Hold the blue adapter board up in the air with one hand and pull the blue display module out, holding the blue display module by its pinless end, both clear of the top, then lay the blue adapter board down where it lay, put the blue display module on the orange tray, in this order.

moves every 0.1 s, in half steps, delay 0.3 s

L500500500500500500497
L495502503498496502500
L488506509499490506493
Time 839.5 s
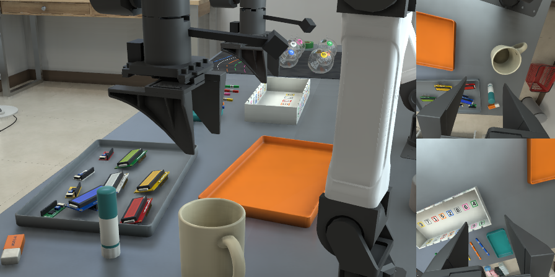C519 R535576560503600498457500410075 L501562416502600500457500410075

L473514518497478513500
L458522532496466519497
L447528540493456524500
L439530542492452528496
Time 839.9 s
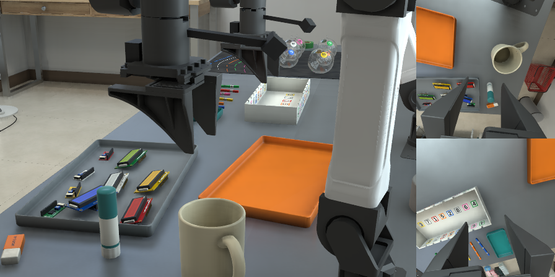C519 R535576560503600498457500410075 L500563417499600499461499408068

L438530542492450530500
L436528545494448530497
L434528545494448530500
L434530545492448530497
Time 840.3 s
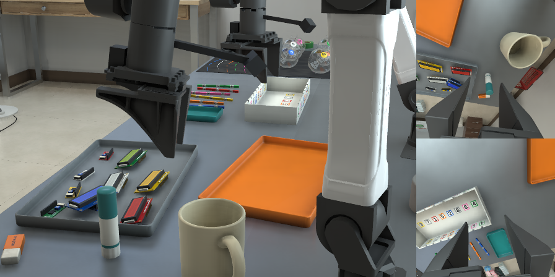C519 R535576560503600498457500410075 L490568424484598492489490401061

L434530543492450530500
L434530543492450530496
L434530543493448532500
L433530541493450532500
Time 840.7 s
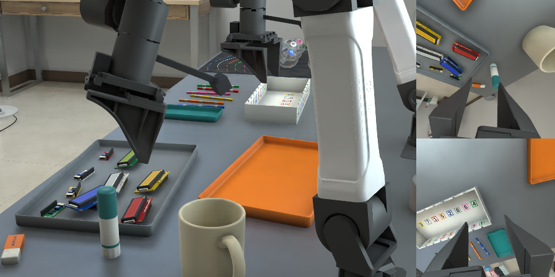C519 R535576560503600498457500410075 L478573432470593479525487404055

L437532540492450530500
L441534537494450528500
L446540536493454526500
L453548531493460524500
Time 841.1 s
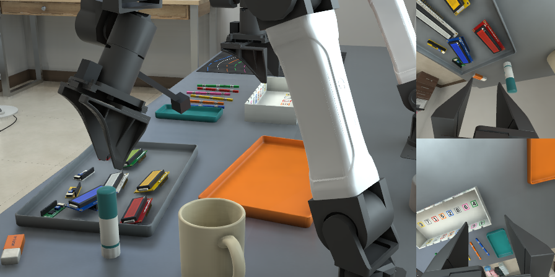C519 R535576560503600498457500410075 L465579440461585464558492419051

L464548524494468518500
L475538518497478513500
L484524512498486509500
L493512506
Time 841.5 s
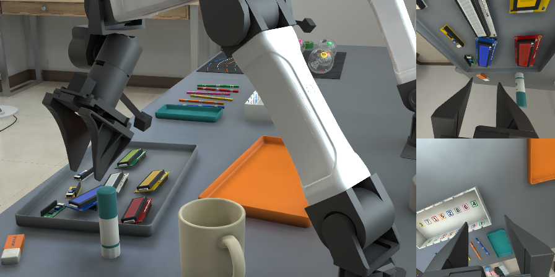C519 R535576560503600498457500410075 L456586446460576449579500439051

hold
hold
L500504502
L502512502495504497500
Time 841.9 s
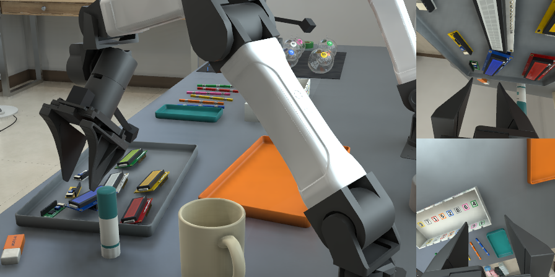C519 R535576560503600498457500410075 L453590448461574445584504446051

L504522501492506491500
L506534501492506490500
L506538501494506491500
L506534501
L504526501
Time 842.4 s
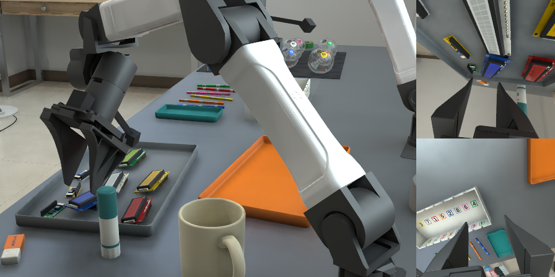C519 R535576560503600498457500410075 L454593448462574444583500444051

L505518503498502498500
hold
L502508502
hold
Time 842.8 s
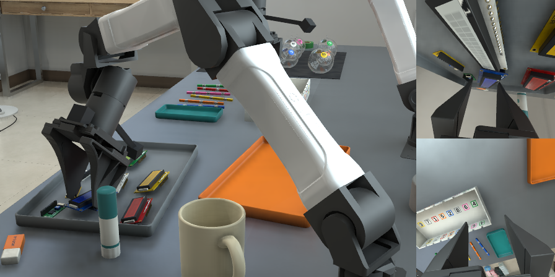C519 R535576560503600498457500410075 L454598448463574443582497443051

L502506502500502498460
L502506500498500498460
L502508502498500498460
L500506500500500500490
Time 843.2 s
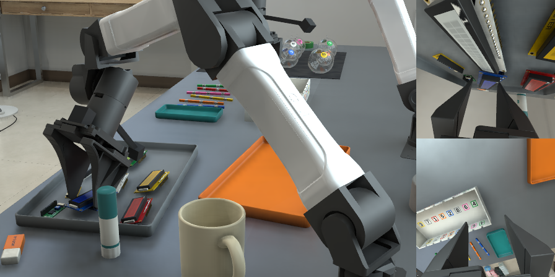C519 R535576560503600498457500410075 L454598448463574443582497442051

R500500498 L500504502500500500490
R492498490497500503500 L504498501500500500490
R483496477493500504496 L504486501500502500500
R466492458488500509500 L509466504496506501500
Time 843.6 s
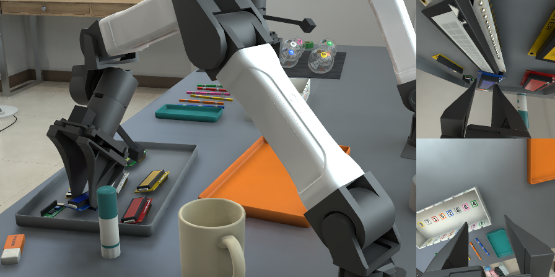C519 R535576559503600498457500410075 L455598448463574443582496442035

R452490441482498512500 L516448509493512504500
R443486426479498515500 L521436514486524509500
R438484421477498515496 L526434515479534515500
R435482418477500515500 L530436516473542516500
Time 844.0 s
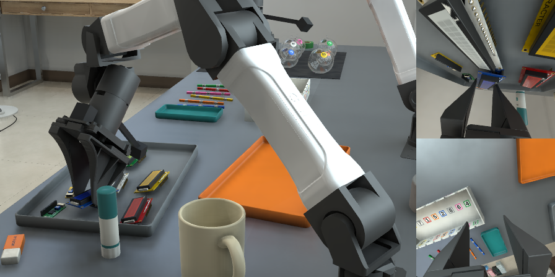C519 R531575554499600492458493410071 L456596448463573442580494441035

R436484420476500513500 L532444518471544517500
R437484417476498513500 L532450518469546517500
R439484415475498516496 L532456516467548517500
R439482417475498516500 L530462516467546517500
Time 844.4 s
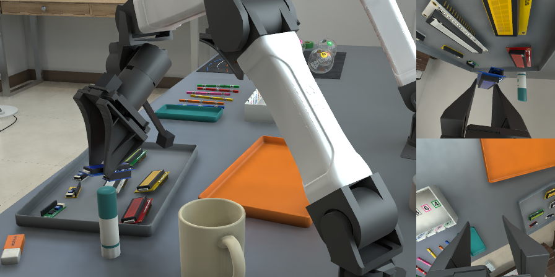C519 R520572540489597478460475412067 L461585452444561444566491425035

R440480421475498516500 L528466516469546517500
R437482426477498515500 L529470518469546517500
R437484426477498515496 L530472518469548517500
R434482422477498517500 L531474520469548517500
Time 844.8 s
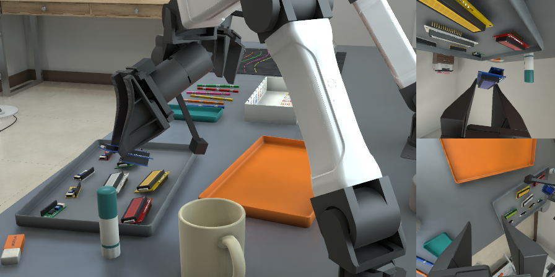C519 R508569524480591462465458417063 L467578455423543453542479412035

R431480419475498518500 L533474519469546517500
R433480416475498516500 L533472521469546519500
R435482418475498516496 L533472521469546519500
R437484415475498516500 L533472519469546519500
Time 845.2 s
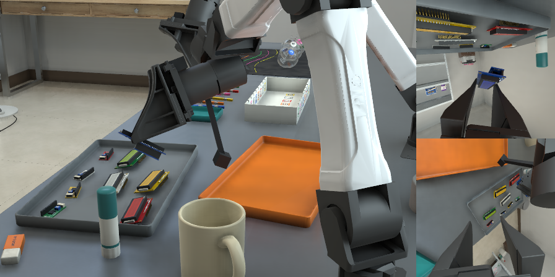C519 R496565510471581449471442424059 L473575459408527474515464408035

R437484415477498515500 L533472521469546519500
R443484418478498513500 L533470521471546519500
R455486426482498510500 L534470523471546517500
R481490439486498501500 L533472521473544516500
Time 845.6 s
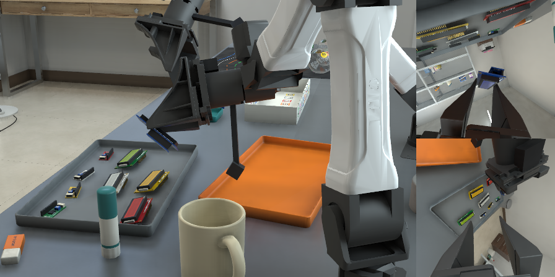C519 R484561495464569437478428434055 L480571463401514499493445417035

R502494453492500493500 L531474520475540516500
R516500468498500490500 L523482513480532512500
R519504482500500492500 L518488508485522507500
L511492504493512504500
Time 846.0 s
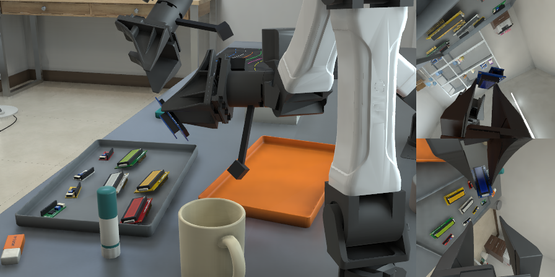C519 R478559482462560430482421442055 L486567468404506527477429434035

R507496496502500498500
hold
hold
R509498494500502498500
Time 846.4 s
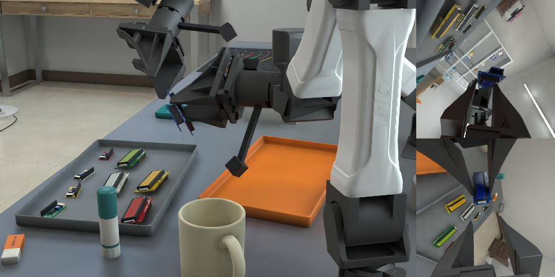C519 R480560479465562430477422442055 L489565469408505539473422444035

R518500488499502496500
R526506480498502492500
R527506474499504494500
R523506475
